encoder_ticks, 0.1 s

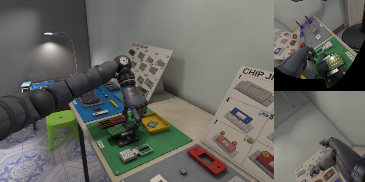R joints 39 45 -41 133 -19 -42 142, 531 -84 284, 52 85 9, 76 -51 41, 96, tips 15 -12 123, 21 106 124, 4 106 125, -13 107 122, -28 104 102. L joints 42 68 -17 67 103 -106 -79, 457 515 55, -4 -3 -100, -24 97 -2, 27, tips 16 -17 107, 16 -76 107, 6 -43 74, -10 -40 65, -21 -39 59. Torso joints 555. Camera 314 -10 406, 28 88 -38, 95 -30 1
2489,2555,1587,3567,1836,1566,3664,96,15,-12,123,21,106,124,4,106,125,-13,107,122,-28,104,102,2524,2818,1849,2811,3222,838,1147,27,16,-17,107,16,-76,107,6,-43,74,-10,-40,65,-21,-39,59,555

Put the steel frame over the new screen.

2489,2555,1587,3566,1836,1566,3664,96,15,-12,123,21,106,124,4,106,125,-13,107,122,-28,104,102,2501,2811,1861,2903,3233,880,1222,27,16,-17,107,16,-76,107,6,-43,74,-10,-40,66,-21,-39,59,555
